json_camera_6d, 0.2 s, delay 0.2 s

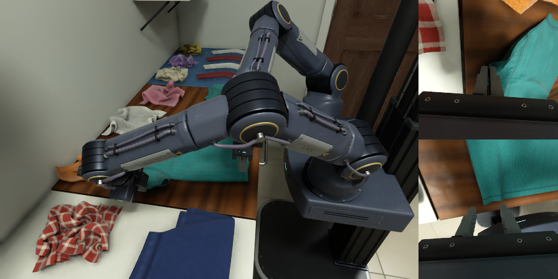R 92 56 681, 7 66 75, 19 -75 64, 41. L -185 130 700, 13 39 91, 16 -91 37, 2. Base. Camera 1349, -3 -80 -61
{"right": {"position": [0.092, 0.056, 0.681], "rotation": [-0.980, -0.098, 0.175, 0.189, -0.745, 0.639], "gripper": 0.041}, "left": {"position": [-0.185, 0.130, 0.700], "rotation": [-0.979, -0.101, 0.178, 0.161, -0.915, 0.371], "gripper": 0.002}, "base": [0.000, 0.000, 0.000]}

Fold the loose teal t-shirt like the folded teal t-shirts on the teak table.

{"right": {"position": [0.091, 0.066, 0.679], "rotation": [-0.980, -0.099, 0.175, 0.189, -0.749, 0.635], "gripper": 0.041}, "left": {"position": [-0.185, 0.130, 0.700], "rotation": [-0.979, -0.101, 0.178, 0.162, -0.915, 0.371], "gripper": 0.000}, "base": [0.000, 0.000, 0.000]}
